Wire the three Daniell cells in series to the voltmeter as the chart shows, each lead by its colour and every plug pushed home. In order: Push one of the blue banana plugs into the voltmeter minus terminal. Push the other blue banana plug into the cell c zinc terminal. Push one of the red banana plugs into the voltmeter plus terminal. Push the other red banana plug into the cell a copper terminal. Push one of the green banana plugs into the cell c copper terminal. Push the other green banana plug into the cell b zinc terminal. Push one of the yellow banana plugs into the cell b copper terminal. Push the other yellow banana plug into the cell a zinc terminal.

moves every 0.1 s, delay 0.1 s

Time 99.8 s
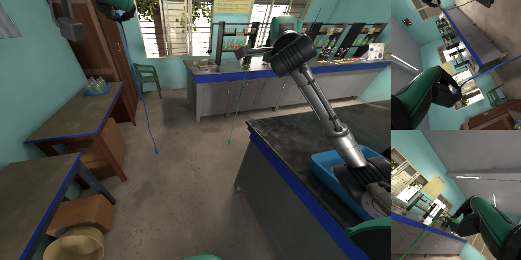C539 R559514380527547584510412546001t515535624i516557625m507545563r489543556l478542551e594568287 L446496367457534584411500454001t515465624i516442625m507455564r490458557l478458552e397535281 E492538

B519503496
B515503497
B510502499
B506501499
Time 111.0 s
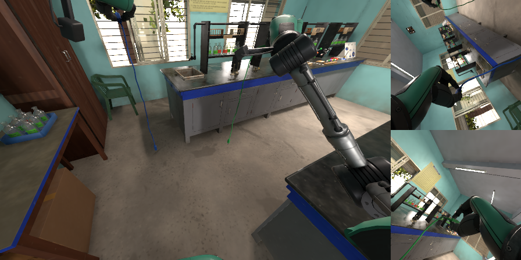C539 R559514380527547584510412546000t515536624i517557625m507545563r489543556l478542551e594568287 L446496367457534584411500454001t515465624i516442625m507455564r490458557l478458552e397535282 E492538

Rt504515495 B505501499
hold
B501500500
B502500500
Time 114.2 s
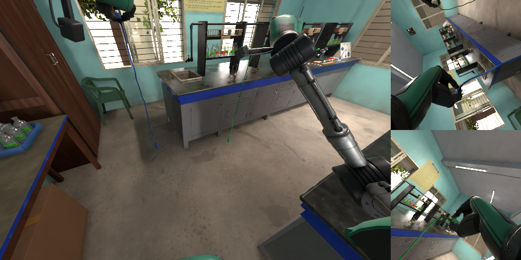C539 R559513380527547584510412546000t516536624i517557625m507545563r489543556l478542551e594568287 L446496367457534584411501454001t515465624i516442625m507455564r490458557l478458552e397535282 E492538

hold
hold
B501500500
hold
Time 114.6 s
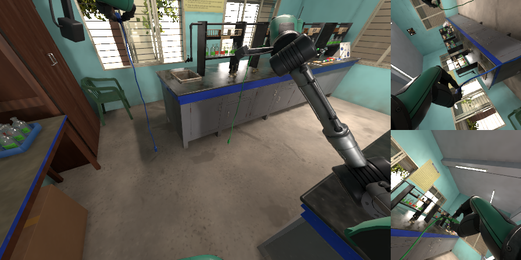C539 R559513380527547584510412546000t516536624i517557625m507545563r489543556l478542551e594568287 L446496367457534584411500454001t515465624i516442625m507455564r490458557l478458552e397535282 E492538

hold
B501500500
B502500500
B503500500
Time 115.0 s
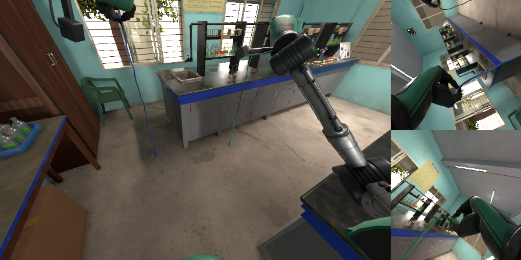C539 R559513380527547584510412546000t516536624i517557625m507545563r489543556l478542551e594568287 L446496367457534584411500454001t515465624i516442625m507455564r490458557l478458552e397535282 E492538

B503501500
B503501499
B503501499
B504500499
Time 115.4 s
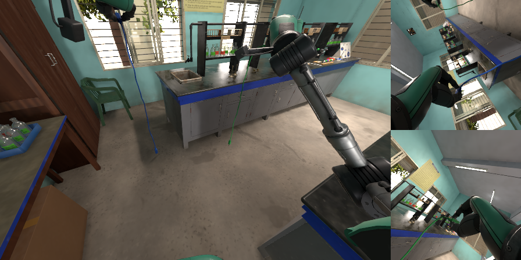C539 R559513380527547584510412546000t516536624i517557625m507545563r489543556l478542551e594568287 L446496367457534584411500454001t515465624i516442625m507455564r490458557l478458552e397535282 E492538

B504501499
B504501499
B504501499
B505500500
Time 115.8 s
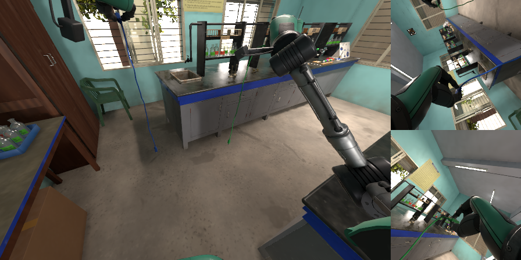C539 R559513380527547584510412546000t516536624i517557625m507545563r489543556l478542551e594568287 L446496367457534584411500454001t515465624i516442625m507455564r490458557l478458552e397535282 E492538

B505501499
B505501499
B505501499
B506501499
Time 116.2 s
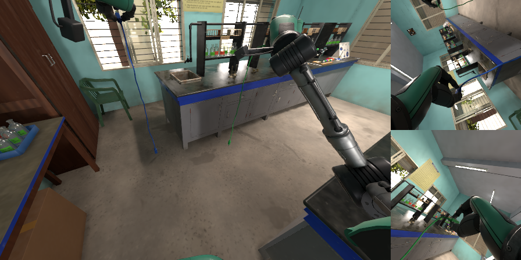C539 R559513380527547584510412546000t516536624i517557625m507545563r489543556l478542551e594568287 L446496367457534584411500454001t515465624i516442625m507455564r490458557l478458552e397535282 E492538

B506501499
B506501499
B506501499
B506501499
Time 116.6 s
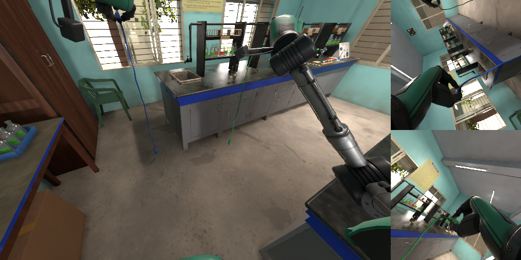C539 R559513380527547584510412546000t516536624i517557625m507545563r489543556l478542551e594568287 L446496367457534584411501454001t515465624i516442625m507455564r490458557l478458552e397535282 E492538

B505501499
B505501499
B506501498
B506501499
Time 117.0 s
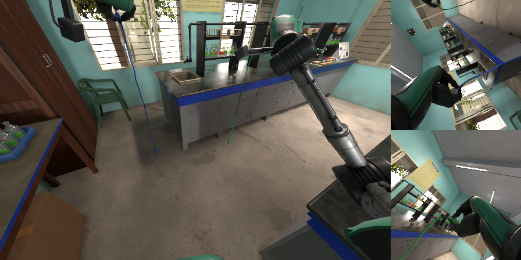C539 R559513380527547584510412546000t516536624i517557625m507545563r489543556l478542551e594568287 L446496367457534584411500454001t515465624i516442625m507455564r490458557l478458552e397535282 E492538

B506501499
B505501499
B505501499
B505501499
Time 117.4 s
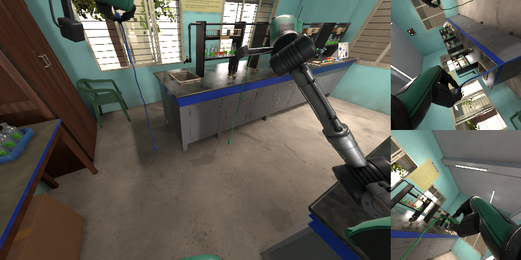C539 R559513380527547584510412546000t516536624i517557625m507545563r489543556l478542551e594568287 L446496367457534584411500454001t515465624i516442625m507455564r490458557l478458552e397535282 E492538

B505500499
B505500499
B505501499
B505501499
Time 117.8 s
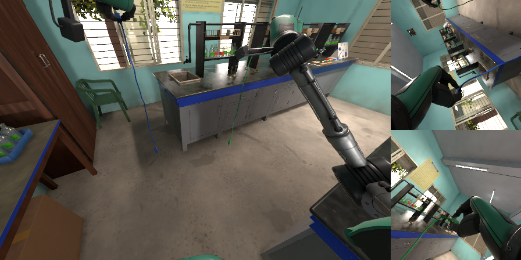C539 R559513380527547584510412546000t516536624i517557625m507545563r489543556l478542551e594568287 L446496367457534584411501454001t515465624i516442625m507455564r490458557l478458552e397535282 E492538

B504501499
B503501500
B503501500
B503500499
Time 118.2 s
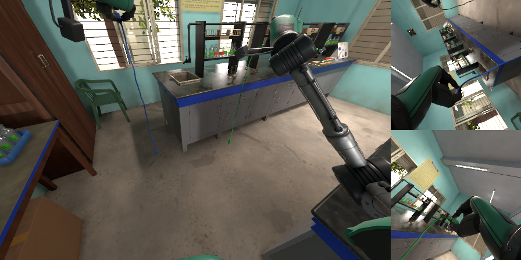C539 R559514380527547584510412546000t516536624i517557625m507545563r489543556l478542551e594568287 L446496367457534584411500454001t515465624i516442625m507455564r490458557l478458552e397535282 E492538

B503500499
Rt502514496i502484494
B502500500
hold
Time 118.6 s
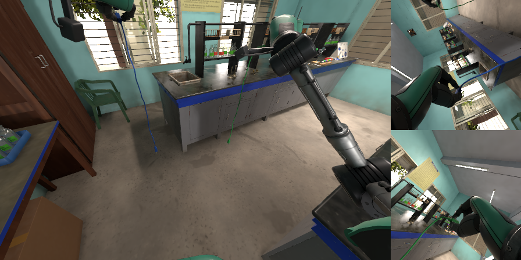C539 R559514380527547584510412546000t516536624i517557625m507545563r489543556l478542551e594568287 L446496367457534584411500454001t515465624i516442625m507455564r490458557l478458552e397535282 E492538

B502501500
hold
Rt502516495
B501500499
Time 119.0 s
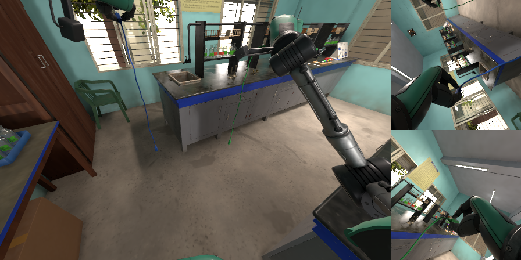C539 R559513380527547584510412546001t516535624i517556625m507545563r489543556l478542551e594568287 L446496367457534584411500454001t515465624i516442625m507455564r490458557l478458552e397535282 E492538

B504500499
B508501498
B512502498
B516503497
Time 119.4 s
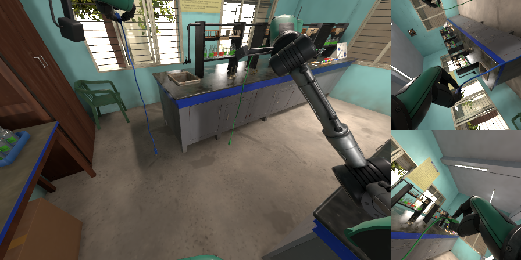C539 R559513380527547584510412546001t515535624i517557625m507545563r489543556l478542551e594568288 L446495367457534584411501454001t515465624i516442625m507455564r490458557l478458552e397535283 E492538

B520503496
B524504495
B527505495
B530505495
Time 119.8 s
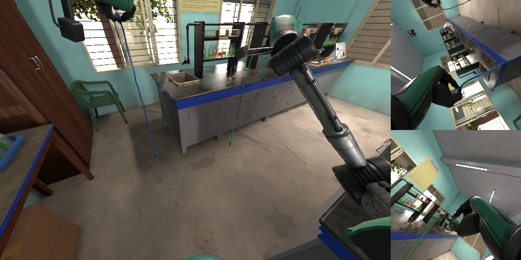C539 R559513380527547584510412546001t515535624i517557625m507545563r489543556l478542551e594568287 L446496367457534584411501454001t515465624i516442625m507455564r490458557l478458552e397535282 E492538

B533505494
B536506493
B539507492
B541507492
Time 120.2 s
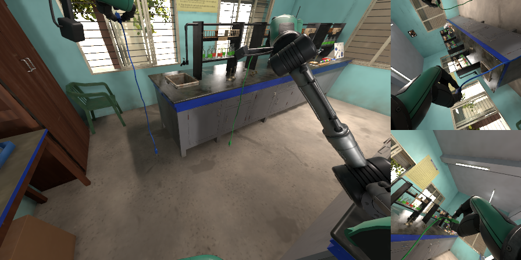C539 R559513380527547584510412546001t515535624i517557625m507545563r489543556l478542551e594568288 L446496367457534584411501454001t515465624i516442625m507455564r490458557l478458552e397535282 E492538

B542506492
B543507492
B545507491
B545507491
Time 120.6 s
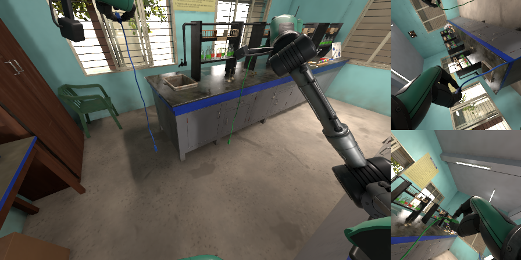C539 R559513380527547584510412546001t515535624i517557625m507545563r489543556l478542551e595568287 L446496367457534584411501454001t515465624i516442625m507455564r490458557l478458552e397535282 E492538

B545507491
B545508492
B545508492
B544507492
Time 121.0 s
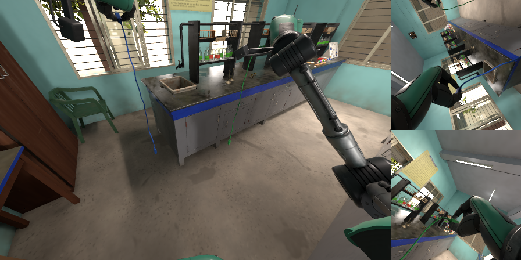C539 R559513380527547584510412546001t515535624i517557625m507545563r489543556l478542551e594568287 L446496367457534584411500454001t515465624i516442625m507455564r490458557l478458552e397535282 E492538

B543507491
B541506492
B538506492
B536506493
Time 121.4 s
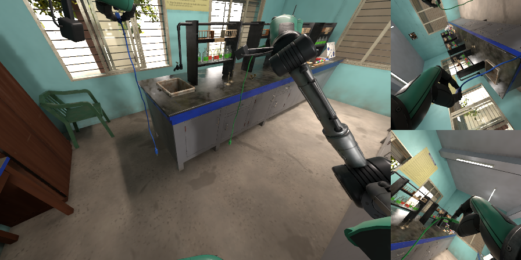C539 R559514380527547584510412546001t515535624i517557625m507545563r489543556l478542551e594568287 L446496367457534584411500454001t515465624i516442625m507455564r490458557l478458552e397535282 E492538

B534506493
Rt504516494i502485494 B531505494
B528505495
B525504496
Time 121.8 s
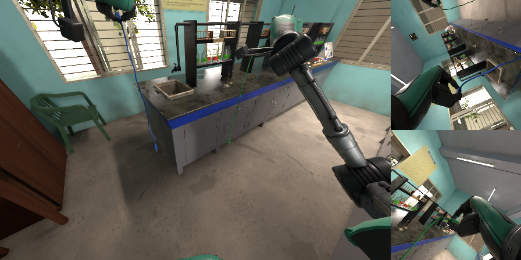C539 R559513380527547584510412546001t515535624i517557625m507545563r489543556l478542551e595568287 L446496367457534584411501454001t515465624i516442625m507455564r490458557l478458552e397535282 E492538

B521503496
B517503496
B513503497
B509501499
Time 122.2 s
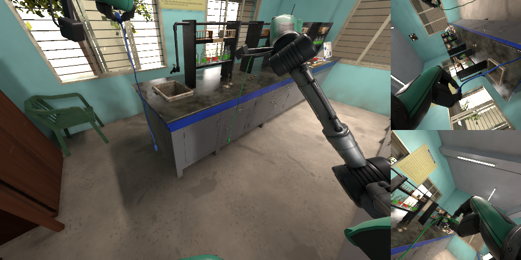C539 R559514380527547584510412546001t516535624i517557625m507545563r489543556l478542551e594568287 L446496367457534584411500454001t515465624i516442625m507455564r490458557l478458552e397535281 E492538

B505500500
Rt502515495
B501500499
B502499498
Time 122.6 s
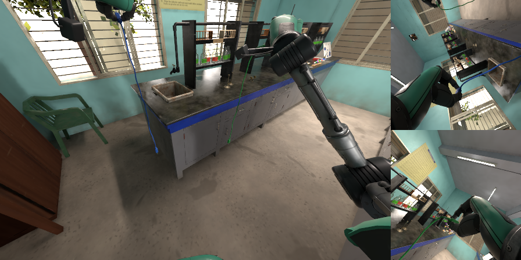C539 R559514380527547584510412546001t516535624i517557625m507545563r489543556l478542551e594568287 L446496367457534584411500454001t515465624i516442625m507455564r490458557l478458552e397535282 E492538

B504498498
B506497497
B507496497
B508495496
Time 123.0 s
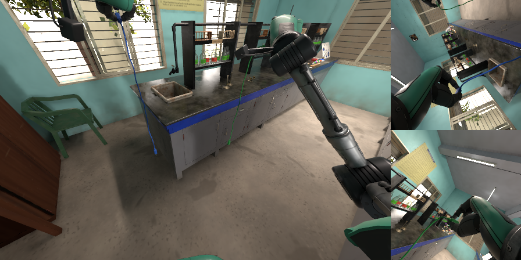C539 R559513380527547584510412546001t516535624i517557625m507545563r489543556l478542551e595568288 L446496367457534584411501454001t515465624i516442625m507455564r490458557l478458552e397535282 E492538

B510494495
B511493494
B513493494
B514492493
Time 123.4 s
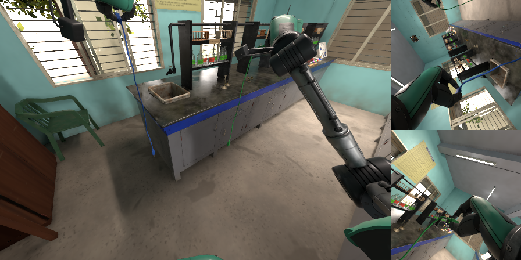C539 R559513380527547584510412546001t516535624i517557625m507545563r489543556l478542551e594568288 L446496367457534584411501454001t515465624i516442625m507455564r490458557l478458552e397535282 E492538

B516491492
B517490491
B518489491
B519489490
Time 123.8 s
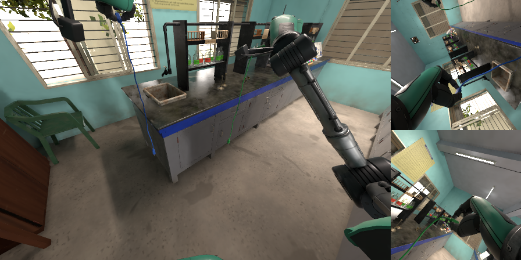C539 R559513380527547584510412546001t516535624i517557625m507545563r489543556l478542551e595568287 L446496367457534584411501454001t515465624i516442625m507455564r490458557l478458552e397535282 E492538

B521488490
B523487489
B524486488
B524486487
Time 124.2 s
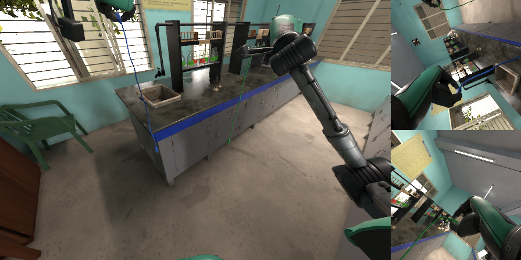C539 R559513380527547584510412546001t516535624i517557625m507545563r489543556l478542551e595568288 L446496367457534584411501454001t515465624i516442625m507455564r490458557l478458552e397535282 E492538

B526485487
B527484487
B529483486
B529483485
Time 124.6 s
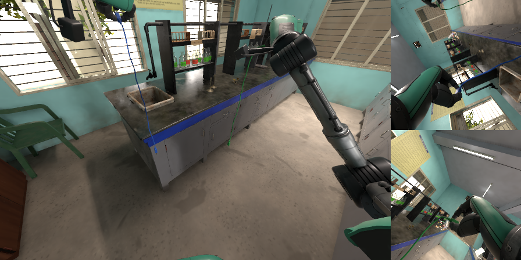C539 R559513380527547584510412546001t516535624i517557625m507545563r489543556l478542551e594568288 L446496367457534584411501454001t515465624i516442625m507455564r490458557l478458552e397535282 E492538

B531482485
B531482484
B533481484
B534480483
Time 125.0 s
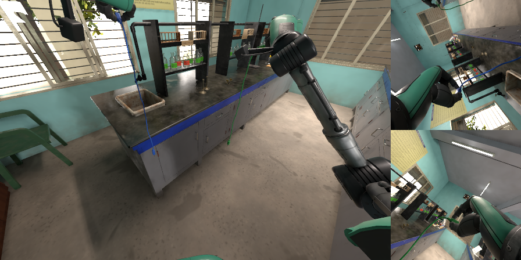C539 R559513380527547584510412546001t516535624i517557625m507545563r489543556l478542551e595568287 L446496367457534584411501454001t515465624i516442625m507455564r490458557l478458552e397535282 E492538

B535479483
B535479482
B537479481
B538478481
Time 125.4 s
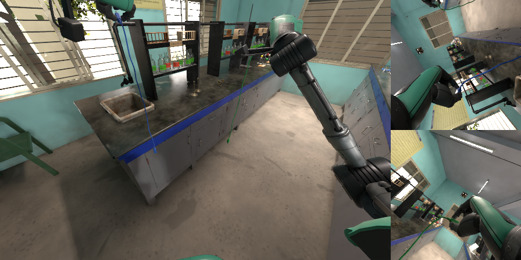C539 R559513380527547584510412546001t516535624i517557625m507545563r489543556l478542551e594568287 L446496367457534584411500454001t515465624i516442625m507455564r490458557l478458552e397535282 E492538

B539477481
B539477480
B540476479
B541476479
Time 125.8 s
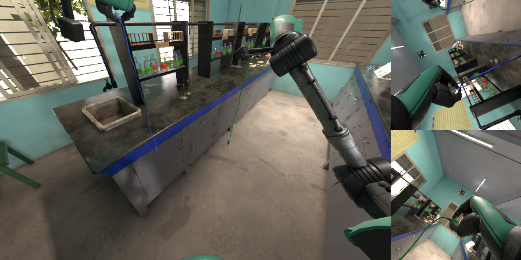C539 R559513380527547584510412546001t516535624i517557625m507545563r489543556l478542551e595568287 L446496367457534584411501454001t515465624i516442625m507455564r490458557l478458552e397535282 E492538

B542475480
B542475479
B542474479
B543475478
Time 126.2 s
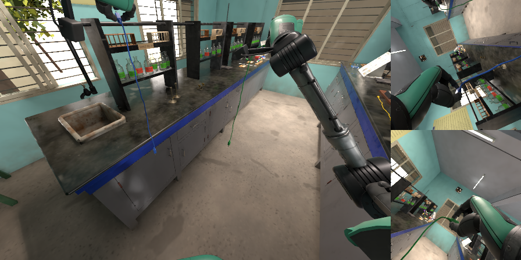C539 R559513380527547584510412546001t516535624i517557625m507545563r489543556l478542551e595568287 L446496367457534584411501454001t515465624i516442625m507455564r490458557l478458552e397535282 E492538

B544474478
B545474477
B545473477
B546473477
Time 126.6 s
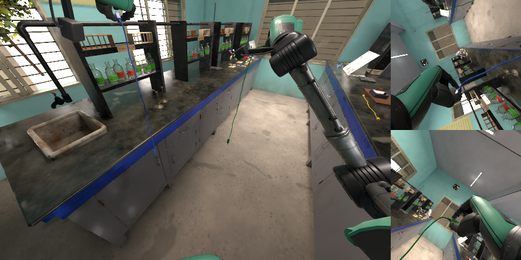C539 R559513380527547584510412546001t516535624i517557625m507545563r489543556l478542551e595568287 L446496367457534584411501454001t515465624i516442625m507455564r490458557l478458552e397535282 E492538

B546472477
B546473477
B546473477
B547472477
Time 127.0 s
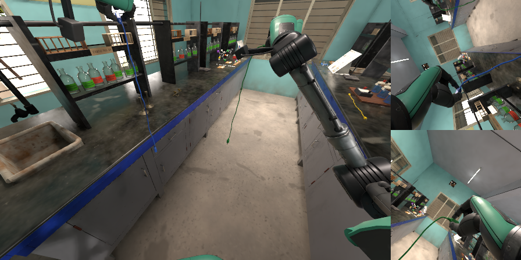C539 R559514380527547584510412546001t516535624i517557625m507545563r489543556l478542551e594568287 L446496367457534584411500454001t515465624i516442625m507455564r490458557l478458552e397535282 E492538

B547472476
B547472476
B547472476
B547471477
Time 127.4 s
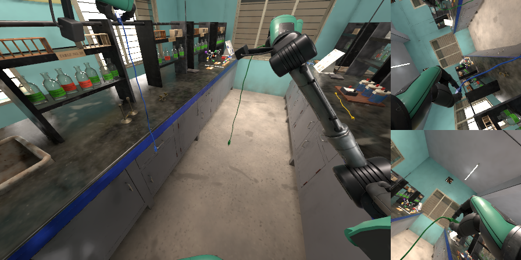C539 R559513380527547584510412546001t516535624i517557625m507545563r489543556l478542551e594568287 L446496367457534584411501454001t515465624i516442625m507455564r490458557l478458552e397535282 E492538

B547472476
B548472476
B548472476
B547472477
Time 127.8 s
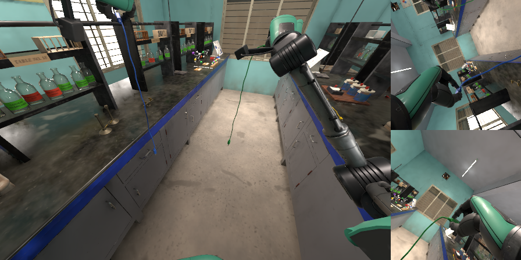C539 R559513380527547584510412546001t516535624i517557625m507545563r489543556l478542551e594568287 L446496367457534584411500454001t515465624i516442625m507455564r490458557l478458552e397535282 E492538

B547472476
B547472476
B547472477
Rt501515495 B546473477
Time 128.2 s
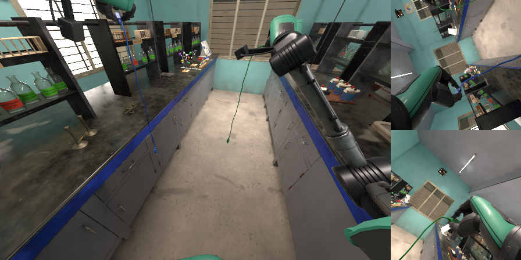C539 R559513380527547584510412546001t516535624i517557625m507545563r489543556l478542551e595568287 L446496367457534584411501454001t515465624i516442625m507455564r490458557l478458552e397535282 E492538

B546473477
B546473477
B545473477
B545473477
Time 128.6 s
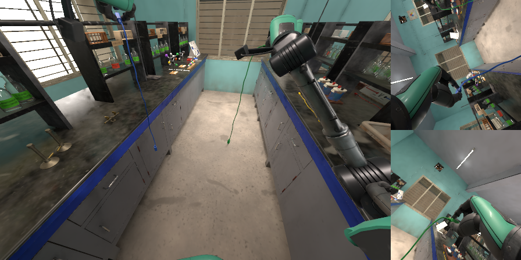C539 R559513380527547584510412546001t516535624i517557625m507545563r489543556l478542551e595568287 L446496367457534584411501454001t515465624i516442625m507455564r490458557l478458552e397535282 E492538

B544473478
B544474478
B543475478
B543475478
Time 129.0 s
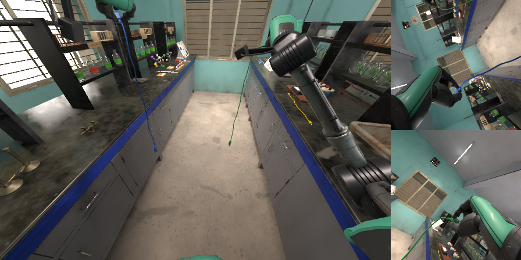C539 R559514380527547584510412546001t515535624i517557625m507545563r489543556l478542551e594568287 L446496367457534584411500454001t515465624i516442625m507455564r490458557l478458552e397535282 E492538

B542475479
B541475479
B541476480
B540476480
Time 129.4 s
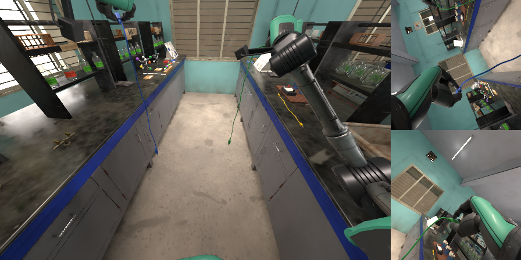C539 R559513380527547584510412546001t515535624i517557625m507545563r489543556l478542551e595568287 L446496367457534584411501454001t515465624i516442625m507455564r490458557l478458552e397535282 E492538

B539477480
B538478481
B538478482
B537478482
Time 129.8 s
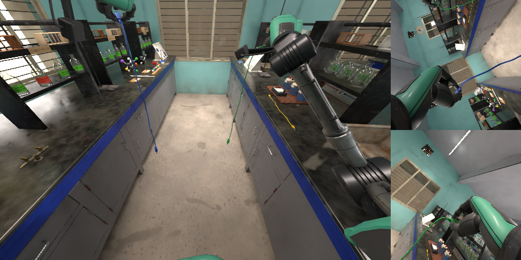C539 R559514380527547584510412546001t515535624i517557625m507545563r489543556l478542551e594568287 L446496367457534584411500454001t515465624i516442625m507455564r490458557l478458552e397535282 E492538

B536479482
B534480482
B533480483
B532481484
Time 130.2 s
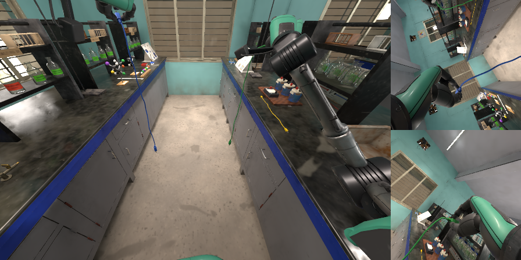C539 R559514380527547584510412546001t515535624i517557625m507545563r489543556l478542551e594568287 L446496367457534584411500454001t515465624i516442625m507455564r490458557l478458552e397535282 E492538

B532482484
B531482485
B530483485
Rt503515495 B528484486
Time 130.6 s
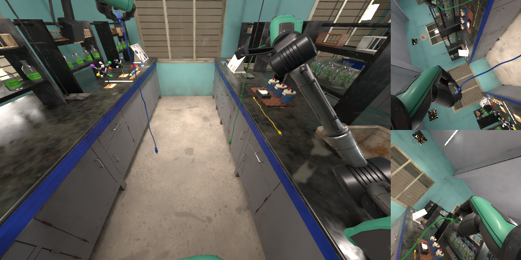C539 R559513380527547584510412546001t515535624i517557625m507545563r489543556l478542551e594568287 L446496367457534584411501454001t515465624i516442625m507455564r490458557l478458552e397535282 E492538

B527484486
B525485487
B524486488
B523487489
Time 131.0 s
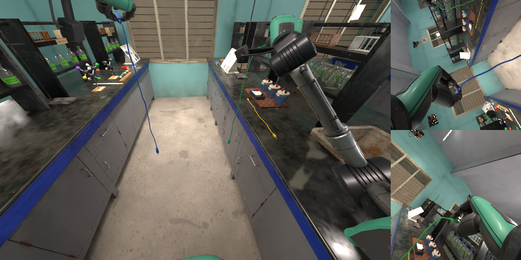C539 R559513380527547584510412546001t515535624i517557625m507545563r489543556l478542551e594568287 L446496367457534584411500454001t515465624i516442625m507455564r490458557l478458552e397535282 E492538

B522487489
B521488489
B520489490
B518490491
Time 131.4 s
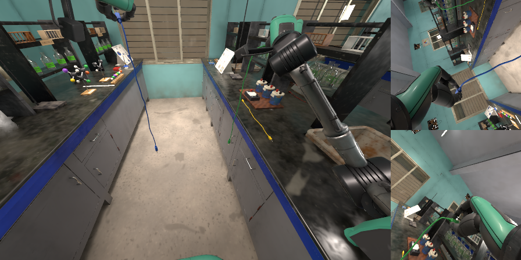C539 R559514380527547584510412546001t516535624i517557625m507545563r489543556l478542551e594568287 L446496367457534584411500454001t515465624i516442625m507455564r490458557l478458552e397535282 E492538

B516490492
B515491493
B514492493
B513493494
